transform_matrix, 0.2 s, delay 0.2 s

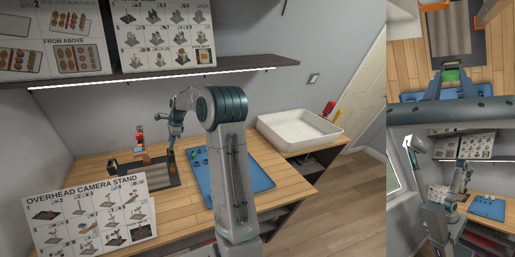R 602 61 253, 1 25 -97, 100 -4 0, 32. Base. Camera 7 125 775, 77 -24 -59, -30 -96 0
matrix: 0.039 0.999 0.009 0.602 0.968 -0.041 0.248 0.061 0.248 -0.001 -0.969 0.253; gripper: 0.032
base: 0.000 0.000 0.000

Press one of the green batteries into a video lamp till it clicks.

matrix: 0.033 0.999 0.012 0.602 0.967 -0.035 0.251 0.062 0.251 0.003 -0.968 0.238; gripper: 0.000
